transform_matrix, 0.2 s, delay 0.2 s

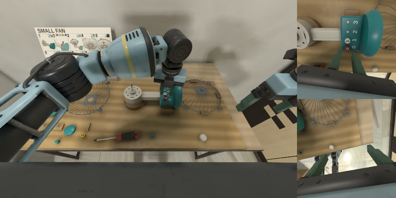R 374 -351 225, 1 0 -100, -2 -100 0, 110. L 500 -79 145, -1 0 -100, -22 -98 0, 28. Base. Head 0 55. Camera 202 0 514, 58 0 -82, 0 -100 0
right matrix: 1.000 -0.025 0.008 0.374 -0.025 -1.000 0.003 -0.351 0.008 -0.003 -1.000 0.225; gripper: 0.110
left matrix: 0.976 -0.217 -0.008 0.500 -0.217 -0.976 -0.003 -0.079 -0.007 0.005 -1.000 0.145; gripper: 0.028
base: 0.000 0.000 0.000
head: 0.001 0.954

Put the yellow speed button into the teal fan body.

right matrix: 1.000 -0.025 0.008 0.374 -0.025 -1.000 0.002 -0.351 0.008 -0.002 -1.000 0.225
left matrix: 0.989 -0.147 -0.002 0.467 -0.147 -0.989 0.003 -0.003 -0.002 -0.003 -1.000 0.158; gripper: 0.033
